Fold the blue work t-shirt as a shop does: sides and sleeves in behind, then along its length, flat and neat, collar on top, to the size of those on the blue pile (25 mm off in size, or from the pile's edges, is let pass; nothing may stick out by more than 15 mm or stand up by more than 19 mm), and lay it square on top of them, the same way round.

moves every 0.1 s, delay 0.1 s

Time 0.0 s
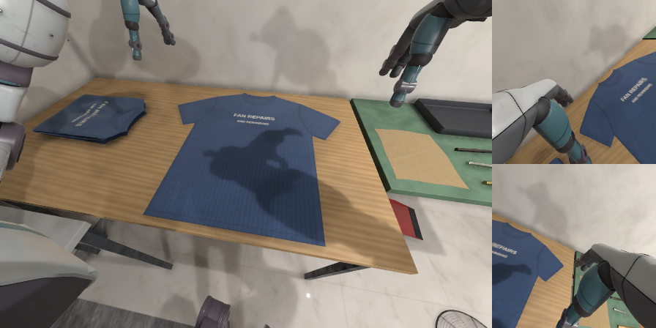C551 R580538340500600500539500592119t521486652i530630654m506630655e650525243 L429539399499600500462500408119t522514652i530370654m506370654e357558314 E523552

hold
E510496
E535485
E567471
E589462
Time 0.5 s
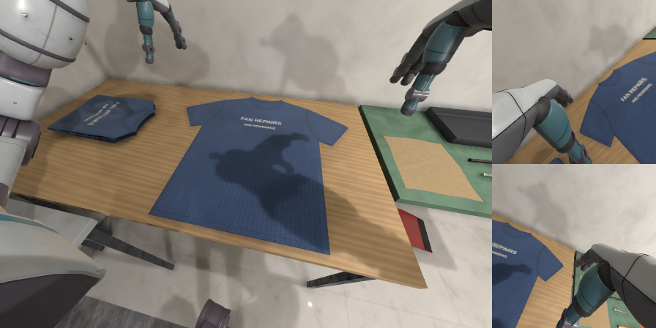C550 R588539333500600500546500589119t521486652i530630654m506630655e650525230 L442540403499600500455500411119t522514652i530370654m506370654e364559324 E527550

E593460
E573469
hold
hold
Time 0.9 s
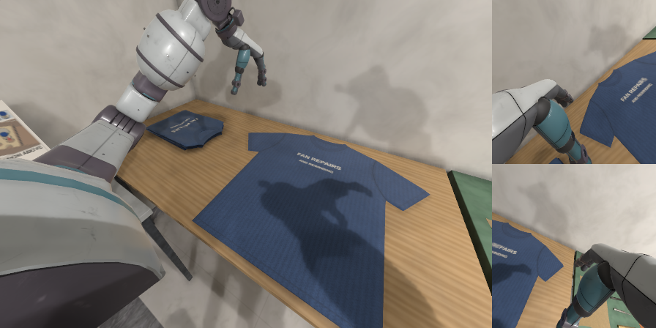C541 R618542293500600500574500567119t521486652i530630654m506630655e640528175 L507543410500600500426500432119t522514652i530370654m506370654e406562363 E548541

hold
hold
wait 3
E496500
E482503
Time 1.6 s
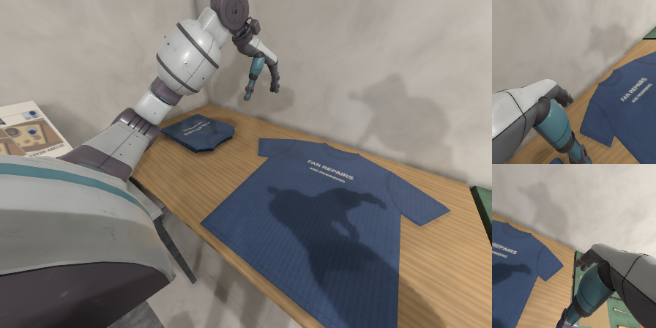C540 R621542288500600500577500564119t521486652i530630654m506630655e638529169 L514544409500600500424500435119t522514652i530370654m506370654e411562367 E550540

E458506
E430511
E402515
E377519
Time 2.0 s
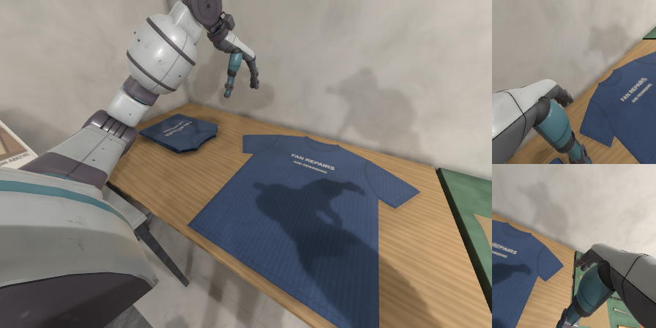C541 R611542305500600500567500575119t521486652i530630654m506630655e645528190 L487543410500600500434500425119t522514652i530370654m506370654e392562353 E542541

E357523
E342525
E332526
E329527
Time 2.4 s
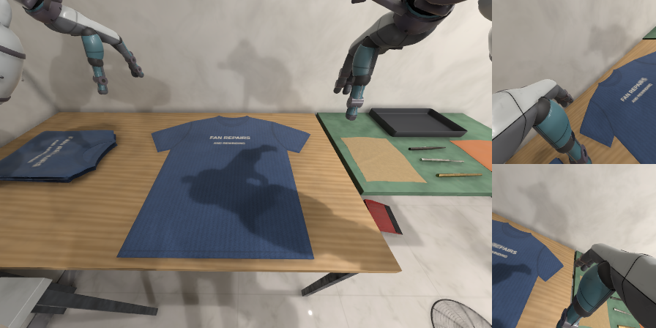C546 R551540355500600500515500599119t521486652i530630654m506630655e643526278 L390541375499600500486500401119t522514652i530370654m506370654e342560275 E508547

E331526
E341525
E356523
E376520
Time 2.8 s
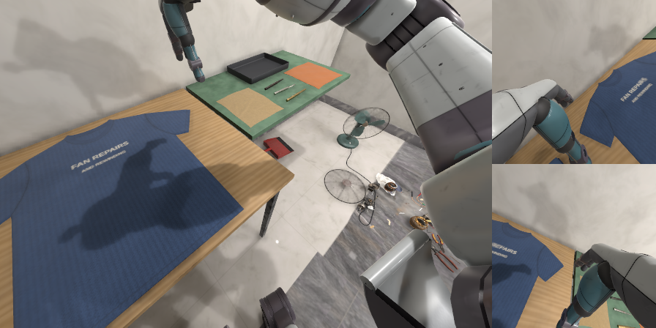C553 R454538359500600500445500583119t521486652i530630654m506630655e574524363 L321539266500600500556500417119t522514652i530370654m506370654e352558160 E466553

E400516
E429511
E459506
hold
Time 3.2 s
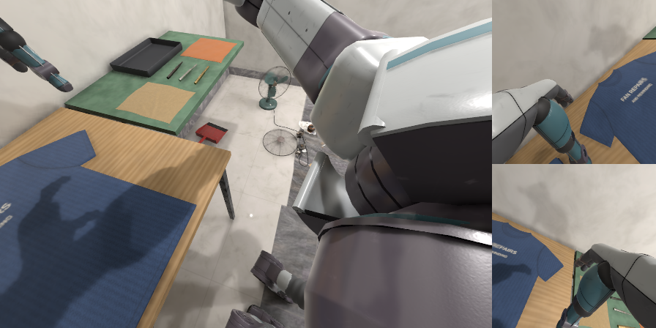C557 R401537325500600500413500549119t521486652i530630654m506630655e505523384 L325538182500600499588500452119t522514652i530370654m506370654e402556101 E439557

hold
hold
hold
hold
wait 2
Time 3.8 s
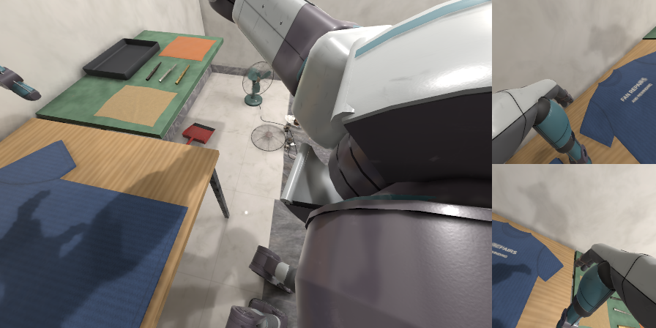C558 R395536319500600500410500543119t521486652i530630654m506630655e495523384 L329538171500600499591500458119t522514652i530370654m506370654e411556095 E435558

B500499501
B499496504
B498494507
B497491509
B496489511
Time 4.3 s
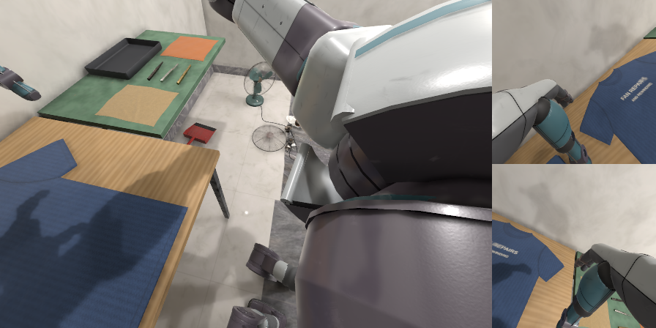C558 R395536319500600500410500543119t521486652i530630654m506630655e496523384 L329538171500600499591500458119t522514652i530370654m506370654e410556096 E435558

B495486514
B495484517
B494481519
B494479521
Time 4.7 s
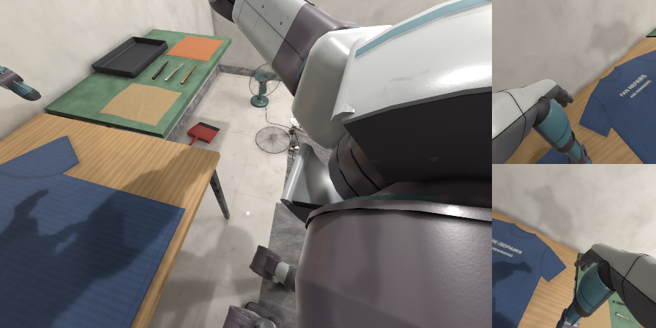C558 R395536319500600500410500543119t521486652i530630654m506630655e496523384 L329538171500600500591500458119t522514652i530370654m506370654e409556096 E435558

B493477524
B492475526
B491473528
B491472530
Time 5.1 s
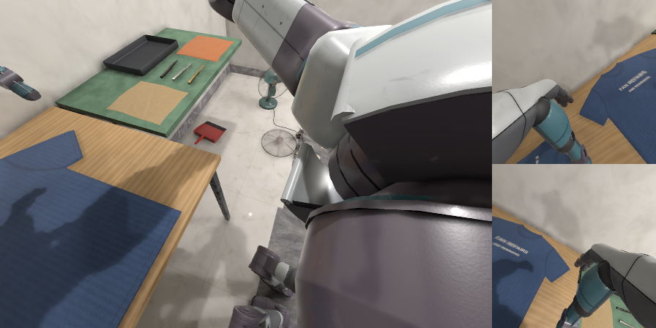C558 R395536319500600500410500543119t521486652i530630654m506630655e496523384 L329538171500600500591500458119t522514652i530370654m506370654e409556096 E435558

B491470532
B491468533
B490466535
B489465536
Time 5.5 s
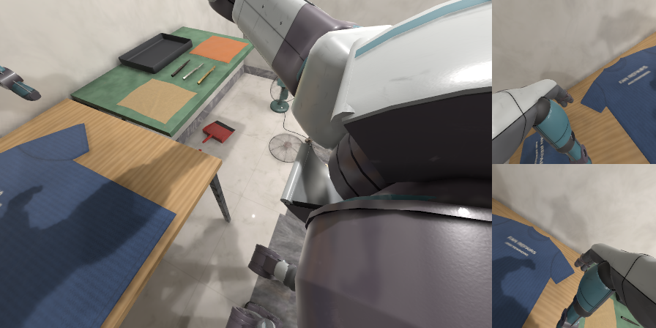C558 R395536319500600500410500543119t521486652i530630654m506630655e496523384 L329538171500600500591500458119t522514652i530370654m506370654e408556096 E435558

B489463537
B489462538
B489462540
B489461541
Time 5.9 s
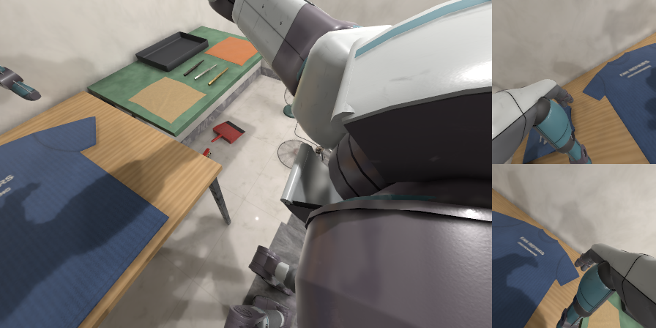C558 R395536319500600500410500543119t521486652i530630654m506630655e496523384 L329538171500600500591500458119t522514652i530370654m506370654e408556096 E435558

B488460541
B488460541
B488460542
B488460542
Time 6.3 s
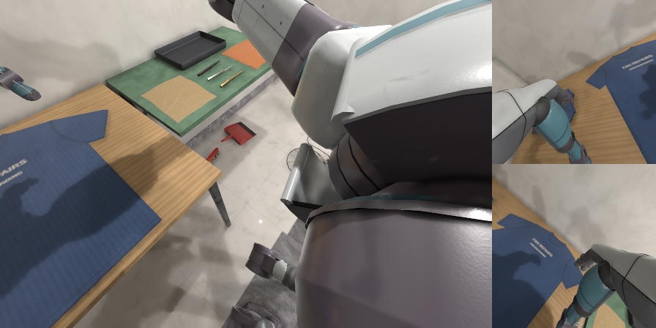C558 R395536319500600500410500543119t521486652i530630654m506630655e496523383 L329538171500600500591500458119t522514652i530370654m506370654e408556096 E435558

B488460542
B488460541
B488460541
B489460540
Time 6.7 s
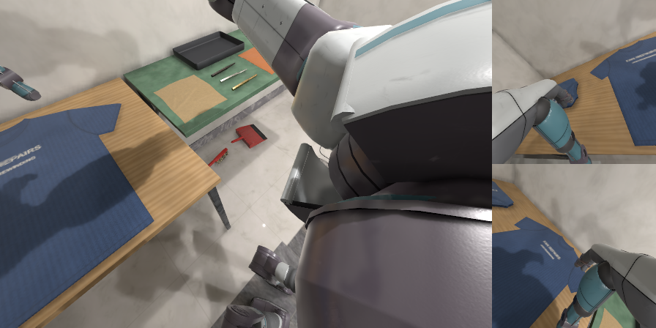C558 R395536319500600500410500543119t521486652i530630654m506630655e496523384 L329538171500600500591500458119t522514652i530370654m506370654e408556096 E435558

B489461540
B489463539
B489464538
B489465536
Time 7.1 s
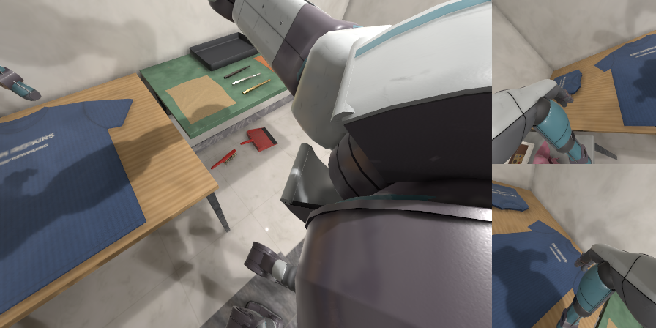C558 R395536319500600500410500543119t521486652i530630654m506630655e496523383 L329538171500600500591500458119t522514652i530370654m506370654e408556096 E435558

B490466535
B490467533
B491469532
B491471530
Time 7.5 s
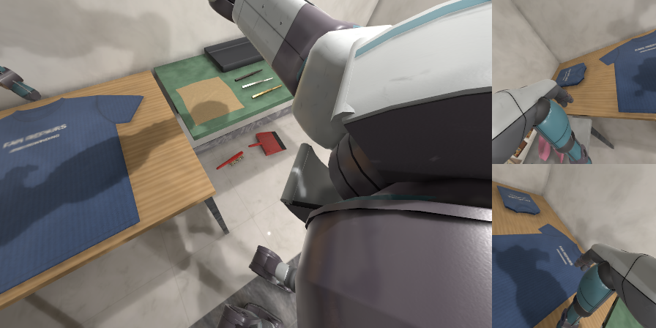C558 R395536319500600500410500543119t521486652i530630654m506630655e496523384 L329538171500600500591500458119t522514652i530370654m506370654e408556096 E435558

B491473529
B492475526
B493477524
B494479522
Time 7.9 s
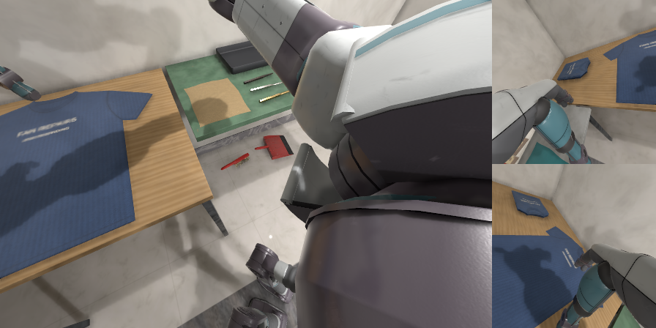C558 R395536319500600500410500543119t521486652i530630654m506630655e496523384 L329537171500600500591500458119t522514652i530370654m506370654e409556096 E435558

B494481520
B495483517
B495486514
B496488512
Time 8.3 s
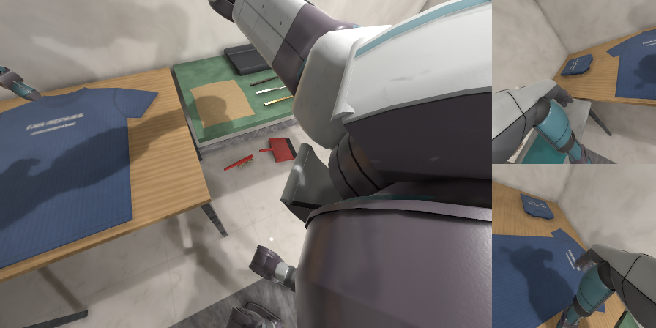C558 R395536319500600500410500543119t521486652i530630654m506630655e496523384 L329538171500600500591500458119t522514652i530370654m506370654e410556095 E435558

B497491510
B498493507
B499496504
hold
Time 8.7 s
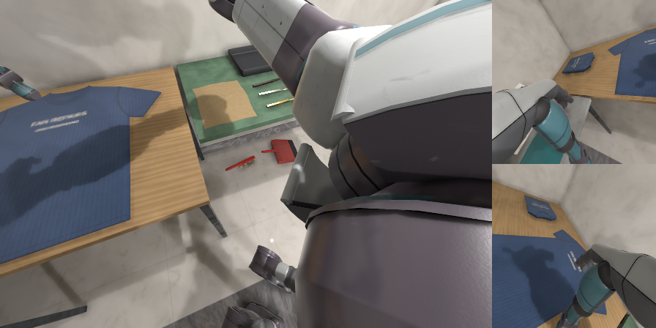C558 R395536319500600500410500543119t521486652i530630654m506630655e495523384 L329538171500600500591500458119t522514652i530370654m506370654e411556095 E435558

hold
hold
E507499
E528496
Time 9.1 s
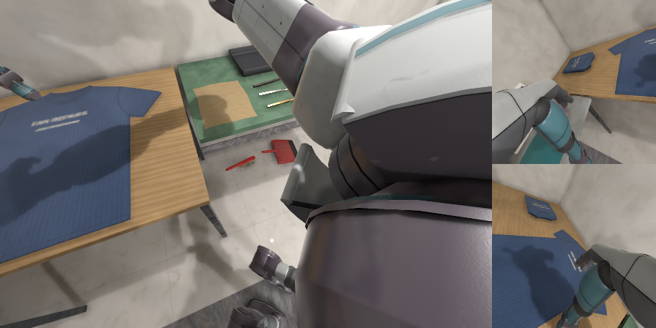C558 R395536319500600500410500543119t521486652i530630654m506630655e496523384 L329538171500600499591500458119t522514652i530370654m506370654e411556096 E435558

E560491
E593485
E621480
E638477
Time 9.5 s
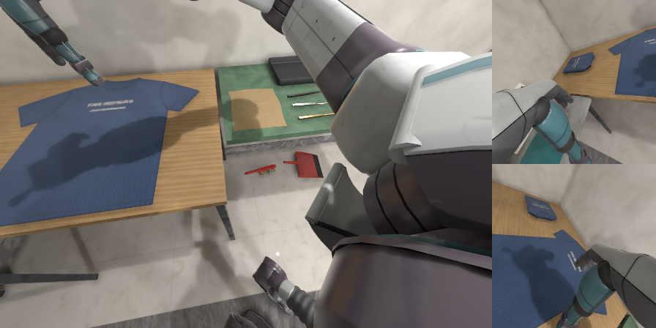C555 R421537343500600500424500565119t521486652i530630654m506630655e536523379 L319538218500600500576500435119t522514652i530370654m506370654e377557123 E451556

E642477
E633479
E612482
E580487
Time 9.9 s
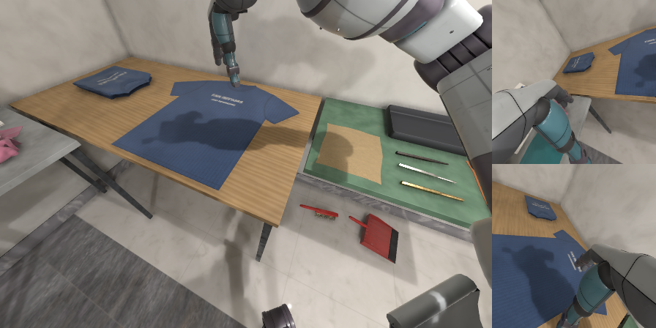C550 R497539366500600500474500597119t521486652i530630654m506630655e612525332 L341540320500600500527500404119t522514652i530370654m506370654e337559209 E485550

hold
hold
hold
hold
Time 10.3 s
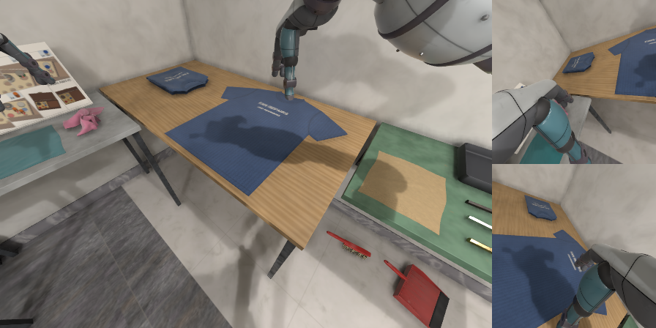C548 R525540363500600500495500600119t521486652i530630654m506630655e630526306 L364541351500600500506500400119t522514652i530370654m506370654e336559243 E497548

hold
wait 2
R503500504500499500500t500502501i500498501m500497500 L505500499500499500500t500498501i500502501m500503500
R507500510500498500500t500506501i500494501m500494500 L511500498500498500500t500494501i500506501m500506500
R511501515500498500500t500509501i500491501m500491500 L518500498500497500500t500491501i500509501m500509500
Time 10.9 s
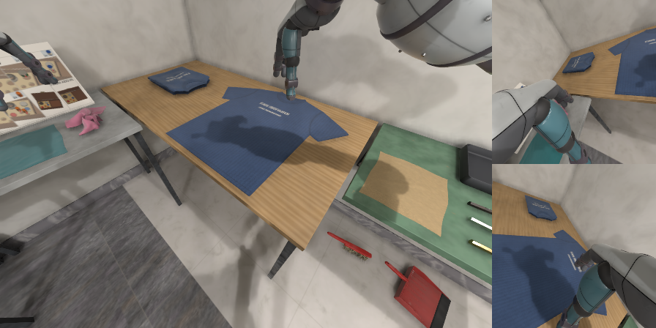C548 R526540364500600500494500600119t521487652i530629654m506630654e631526305 L365541351500600500506500400119t522513652i530371654m506370654e336559243 E497548

R513501518500497499500t500510501i500490500m500489500 L523500498500497500500t500490501i500510500m500511500
R516501522501496499500t500511500i500490500m500489500 L528501498500496500500t500489500i500510500m500511500e502499507
R518502526501495499500t500511500i500490500m500489500 L532502496500495500500t500489500i500510500m500511500e499491504
R521504530501494499500t500511500i500490500m500489500 L537503495500494500500t500489500i500510500m500511500e501491508
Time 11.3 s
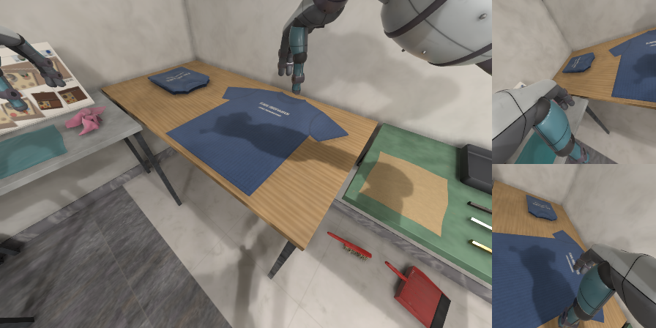C548 R531540371501600500490500599098t522499653i530617655m506618654e633527303 L374541350500600500511500401098t522502653i530383655m506382654e337560246 E497548

R523506533501493499500t500511500i500489500m500489500 L541504495500493500500t499489500i500511500m500511500e501490510
R525507535501493499500t500511500i500489500m500489500 L544506496500493499500t500489500i500511500m500511500e504492515
R525509536501493499500t500501500i500499500m500499500 L544508495500493499500t500499500i500501500m500501500e504489515
R524509535501493499500t500510500i500494500m500496500 L544509496500493500500t501490500i500506500m500503500e504485517
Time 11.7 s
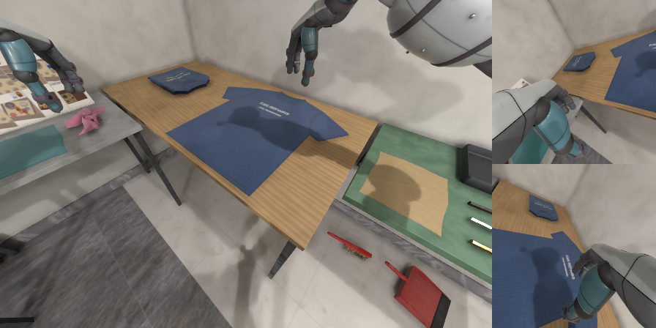C548 R541542385503600501480500598071t522512653i530603655m506604655e635530301 L391543348499600500521500402072t521488653i530396655m506396654e338555251 E497548

R523511533501493499500t499500500i500498500 L543509495499493500500t499500500i500502500m500502500e505484520
R523512533502493499500t500503500i500495500m500495500 L543510496499493499500t500497500i500505500m500505500e507483522
R522513533502493499500t500503500i500496500m500498500 L542512496500493499500t500498500i500503500m500502500e507481520
R521513531501493499500t501516498i500490499m500495499 L541513496500493499500t501485498i500509499m500504499e509481522
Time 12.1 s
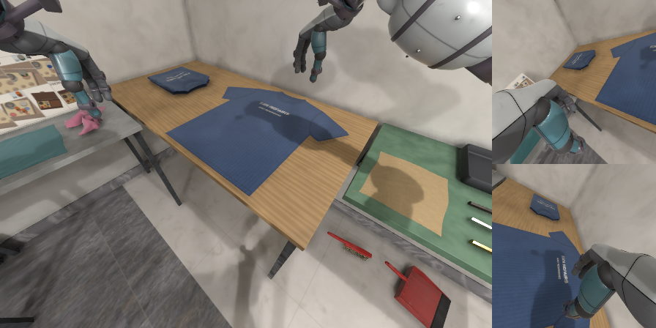C548 R551546400505600502469499595063t521516653i530599655m506600655e636533301 L411547346499600500532500405064t521484653i530400655m506399654e340549259 E497548

R520515530501493498500t500501500i500499500m500499500 L540513496500493499500t500498500i500501500m500502500e513482526
R520516530501493498500i500502500m500499500 L539514497500492500500e514483528
R520516529501492499500 L539515498500492500500e517483530
R519517528502492499500t500497500 L539516497500493499500e519482529
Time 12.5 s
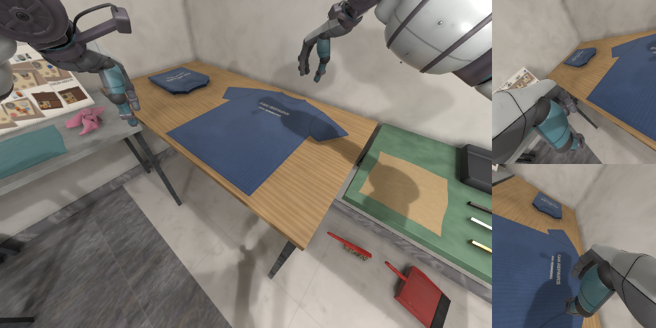C548 R561553414507600503459500591055t521521653i530596655m506598654e633535303 L428553344499600500543500410055t522479653i530404655m506402654e345541270 E497548

R518518527502493499500i500501500 L539516497500493499500e520479529
R517518526501493498500 L537516497499493500500e521480530
R517518526501493498500 L536517498499493500500e524479530
R516519526501493499500 L536518498500493500500e526476529
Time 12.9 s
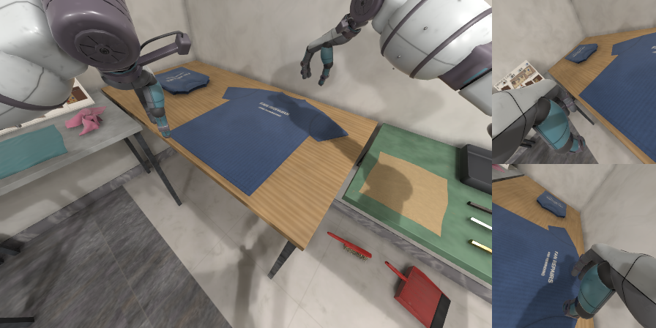C548 R569560426508600505448500586059t521518653i530598655m506598654e630538306 L445560343500600500553500415059t521481653i530403655m506402654e354533283 E497548

R517520525501493499500 L536518498500492500500e528475529
R515520523501493498500 L535518498500493499500e530477527
R515520523502493498500 L534520499500494499500e531476525
R513523522501493499500 L533525499500494500500e532471524
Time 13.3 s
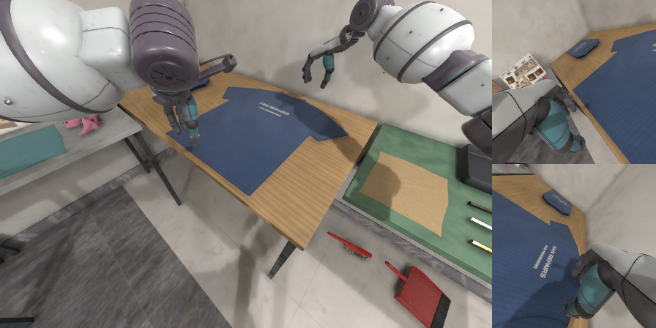C548 R576569437509599506439500579059t521518653i530598655m506598654e623540311 L460568342500600500562500422059t521481653i530403655m506402654e366522296 E497548

R514527521501494500500 L532529499499494500500e537469523
R513531520501495500500 L531531499500495500500e538468521
R511533518500495499500 L529532499500495500500e539468519
R509531516500495499500 L524530499500495499500e538480517
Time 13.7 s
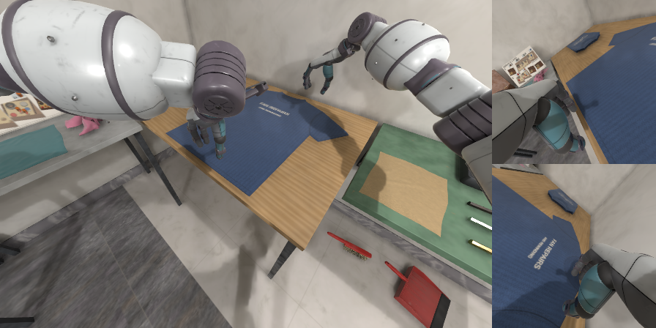C548 R582581447508599508432500573059t521518653i530598655m506598654e615544316 L475581342500600500569500428059t521481653i530403655m506402654e382510306 E497548

R508529513501495499500 L520528500500496499500e530499516
R506523511501496499500 L517524500500497499500e524509514
R504520509500497499500 L514520500500498500500
R504516507500498500500 L511515500500498500500
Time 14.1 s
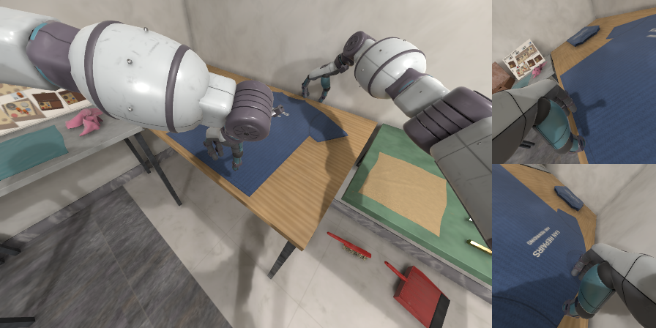C548 R585593453508599509426500568059t521518653i530598655m506598654e604546322 L484594342500600500574500432059t521481653i530403655m506402654e396506314 E497548

R503509505501498500500 L508510500
R501506502 L505506499
R500502500
hold
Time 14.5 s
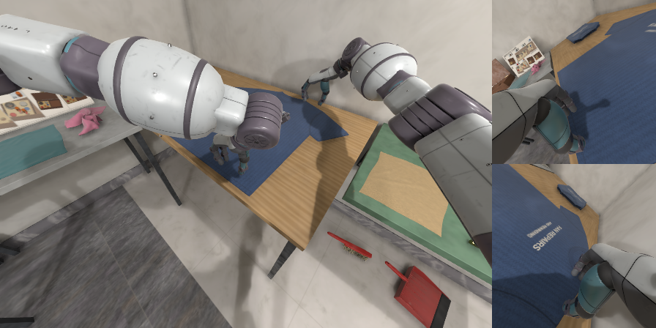C548 R587598455508599509424500566059t521518653i530598655m506598654e598547324 L488598342500600500575500434059t521481653i530403655m506402654e401510316 E497548

hold
R500502500 L499502500
R500504500 L499504500
R500507501 L499507501
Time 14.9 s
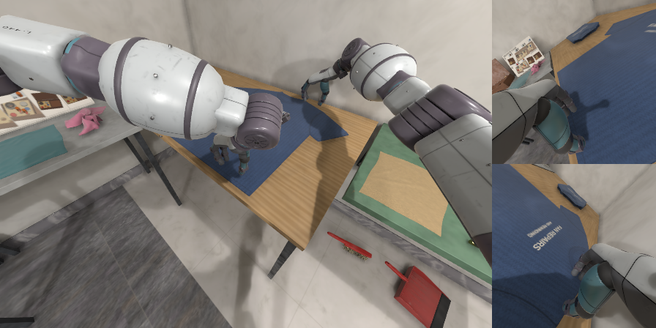C548 R587599455508599510425500566059t521518653i530598655m506598654e598547324 L488598342500600500575500434059t521481653i530403655m506402654e401510316 E497548

R500508501 L499508501500499500500
R500509500 L499509500
R500509500 L500509500
R500509500 L500509500
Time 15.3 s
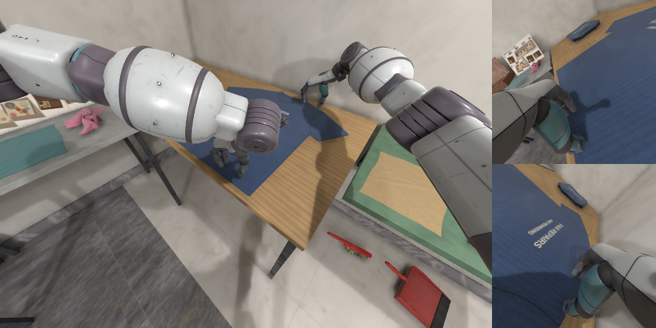C548 R587602455508599509425500566059t521518653i530598655m506598654e598548324 L487602342500600500576500434059t521481653i530403655m506402654e401512317 E497548

R500508500 L499508500
R500507500 L499507500499500500500
R500505501 L499505500e500499500
hold
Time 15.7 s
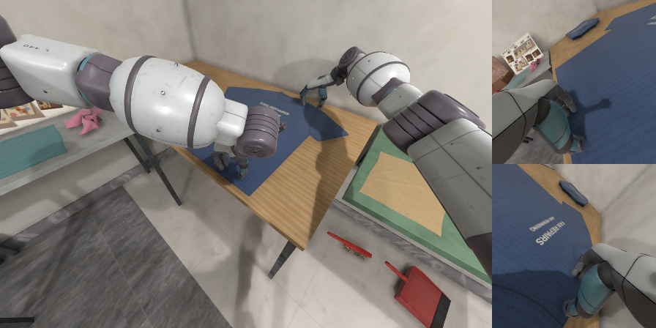C548 R587605455508599510425500566059t521518653i530598655m506598654e597550324 L487605342500600500576500434059t521481653i530403655m506402654e401515317 E497548

L500501501
R500503500499501499500
hold
hold
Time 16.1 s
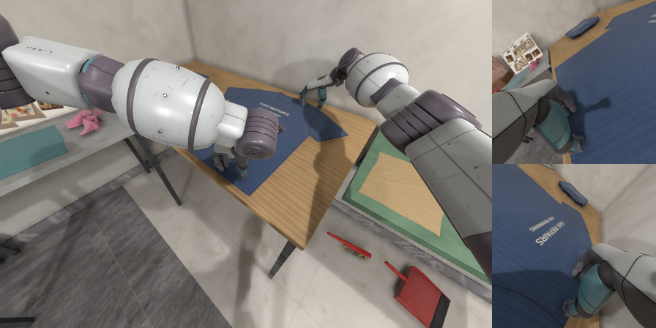C548 R586606455508599509425500566059t521518653i530597655m506598654e596550325 L487607342500600499576500434059t521481653i530403655m506402654e401515318 E497548

Ri500501500
hold
R501505500 L501501500
R501506500 L501503500
R501507500i501502500 L500504501
R500508501 L500504501
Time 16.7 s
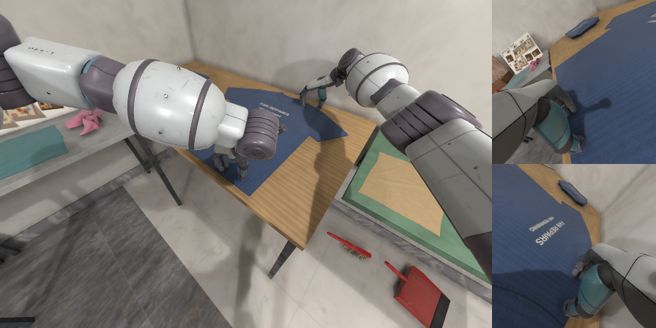C548 R587606455508599510425499566059t521518653i529598654m506598654e596550325 L487607342500600500576500434059t521481653i530402655m506402654e401515318 E497548

Lt500501500
Ri501501501 L500504501i500499500
R501508500
hold
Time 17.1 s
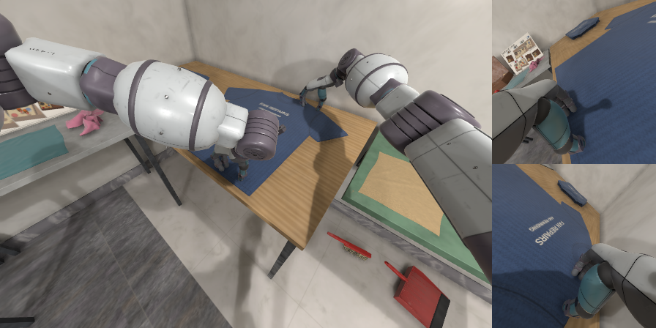C548 R586606456507599510425499566059t521518653i530597654m506598654e596550325 L487607343500600500576500434059t521482653i530403655m506402654e402515318 E497548

Ri501502501
Rt500502500i500499500m500498500 Lt500499500i500502500m500501500
R500507500499499499500t500505500i500495500m500495500 L500504501500500500500t500495500i500505500m500505500
R500506500500499500500
R501505500t500505500m500495500 L501504501500500501500i500505500m500505500
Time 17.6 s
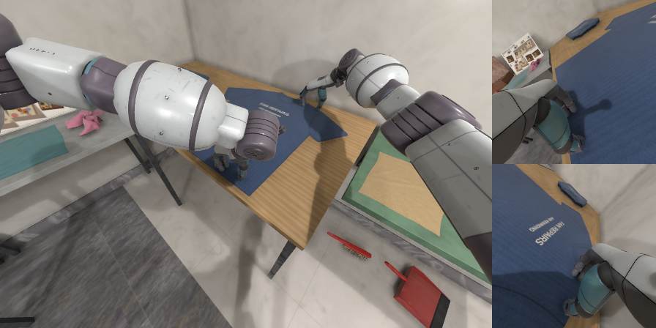C548 R586606456507599510425498566055t521520653i530596655m506595654e596550325 L487607343499600501576501434056t521481653i530404655m506404654e402515318 E497548

R501504500500500500500i500495500m500495500 Lt500495500i500505500m500505500
R501504501t500504500i500495500m500495500 L500504500i500505500m500505500
Rt501504500i500495500m500495500 Lt501496500i500505500m500505500
Rt500504500i500495500m500495500 Lt501495500i500505500m500505500
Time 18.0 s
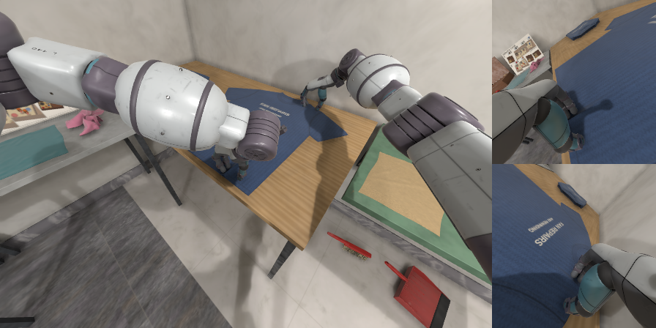C548 R586606455506599511425498566047t521523653i530591655m506589654e597551324 L487607342499600501576501434047t521477653i530410655m506410654e402515318 E497548

Rt500505500i500495500m500495500 Lt501495500i500505500m500505500
Rt500505500i500494500m500495500 Lt501495500i500505500m500505500
Rt500505500i500494500m500495500 Lt500494500i500506500m500505500
Rt500506500i500494500m500495500 Lt500494500i500506500m500505500
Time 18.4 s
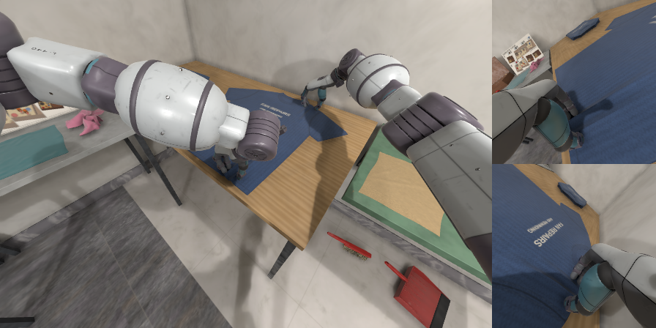C548 R586606455506599511425498566038t521526654i530587655m506583654e597551325 L487607342499600501576501434039t521474654i530415655m506416654e402515318 E497548

Rt500506500i500494500m500495500 Lt500494500i500506500m500505500
Rt500506500i500493500m500495500 Lt501494500i500506500m500505500
Rt500506499i500493499m500495500 Lt501493500i500506500m500505500
Rt500506499i500492499m500495500 Lt500493500i500507500m500505500
